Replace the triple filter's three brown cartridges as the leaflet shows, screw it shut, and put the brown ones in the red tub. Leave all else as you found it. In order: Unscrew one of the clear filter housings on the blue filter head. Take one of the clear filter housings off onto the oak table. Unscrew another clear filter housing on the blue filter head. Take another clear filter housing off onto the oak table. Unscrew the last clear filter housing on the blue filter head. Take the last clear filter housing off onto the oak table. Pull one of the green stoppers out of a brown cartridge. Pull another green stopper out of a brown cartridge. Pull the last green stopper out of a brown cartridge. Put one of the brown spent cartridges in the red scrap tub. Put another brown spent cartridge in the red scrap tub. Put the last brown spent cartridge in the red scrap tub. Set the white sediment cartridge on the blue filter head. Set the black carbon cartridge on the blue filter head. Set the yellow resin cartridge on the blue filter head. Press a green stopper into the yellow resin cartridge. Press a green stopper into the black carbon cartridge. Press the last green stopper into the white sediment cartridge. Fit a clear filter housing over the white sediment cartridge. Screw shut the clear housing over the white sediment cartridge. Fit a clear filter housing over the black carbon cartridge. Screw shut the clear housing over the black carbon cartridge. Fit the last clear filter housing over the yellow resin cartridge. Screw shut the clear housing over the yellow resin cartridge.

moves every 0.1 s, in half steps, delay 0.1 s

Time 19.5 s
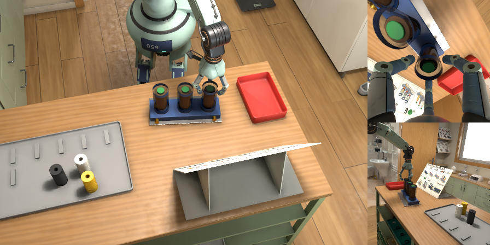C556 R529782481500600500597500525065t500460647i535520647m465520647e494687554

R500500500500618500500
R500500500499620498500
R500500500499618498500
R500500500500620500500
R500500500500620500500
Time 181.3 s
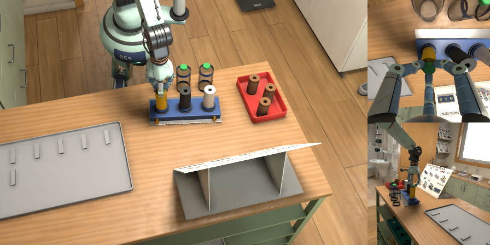C556 R484782479500600500590500456024t500482647i517510647m481511647e455677550

R500504500
R500504500500500500500m508498497
R501504502498500501500
R501502502
R500502500497500499500
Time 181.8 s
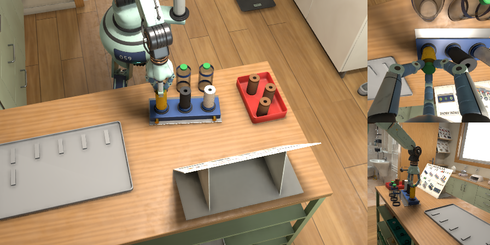C556 R484782479500600499590500456023t500482647i517510647m482511647e455677550

hold
R498498501
R499498503
hold
R504498501
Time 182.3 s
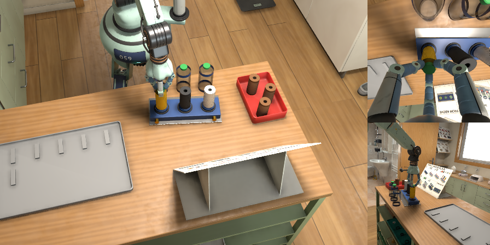C556 R484782480500600498590499456024t500482647i517510647m482511647e454677551

hold
Rt500504499m507496497
hold
R500502500
hold
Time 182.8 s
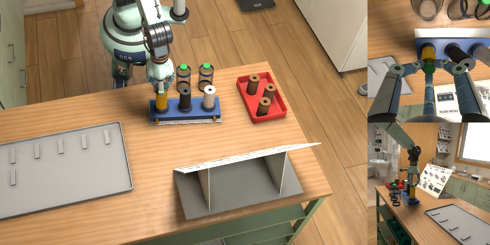C556 R484782480500600498590499456024t500481647i517510647m482511647e455677551

R500504500
hold
R500502500
hold
hold
R499498498
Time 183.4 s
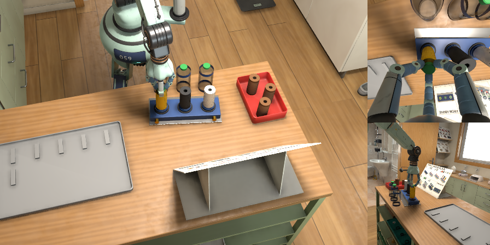C556 R484782479500600498590499456024t500481647i517510647m482511647e455677551

R499498496
R497498497
R496498499
R498498501
hold
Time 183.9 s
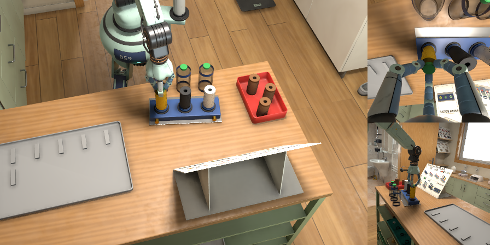C556 R484782479500600498590499456024t500481647i517510647m482511647e454677551

R500502500
hold
R500504500
hold
R500502500
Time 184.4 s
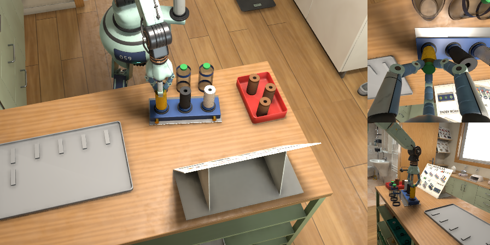C556 R484782479500600498590499456024t500481647i517510647m482511647e454677551

hold
hold
R499498503
hold
R499498503
R501498504
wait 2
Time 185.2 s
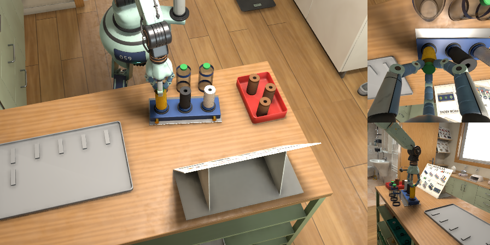C556 R484782480500600498590499456024t500481647i517510647m482511647e454677551

R500502500
hold
R500502500
R500502500
R500504500
hold
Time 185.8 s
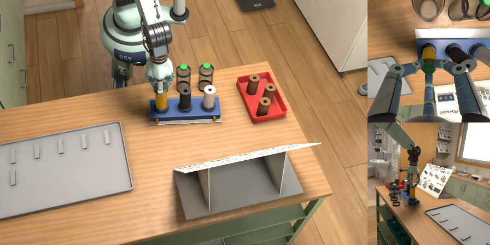C556 R484782480500600498590499456024t500481647i517510647m482511647e454677551

hold
R499502498
R503500501
hold
R503498501
R502496499
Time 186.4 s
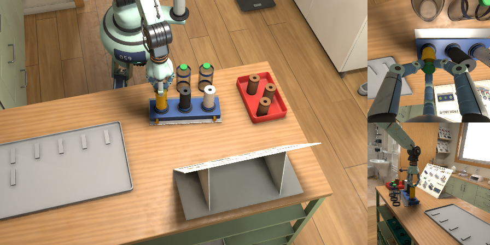C556 R484782480500600498590499456024t500481647i517510647m482511647e454677551

R504498499
R502502499i494496497
hold
R500502500
R500502500
